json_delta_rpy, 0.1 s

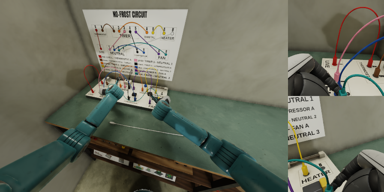R 611 -40 75, 60 41 -69, 58 -82 1, 0, tips 15 36 124, 16 59 126, 6 45 64. L 671 316 76, 72 7 -69, 9 -100 -2, 1, tips 15 -36 124, 16 -59 126, 6 -45 63. Base. Camera 147 8 524, 74 7 -66, 10 -100 0

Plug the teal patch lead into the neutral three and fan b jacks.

{"right": {"position": {"x": -0.7, "y": -0.1, "z": 0.0}}, "left": {"grip": 0.00}}
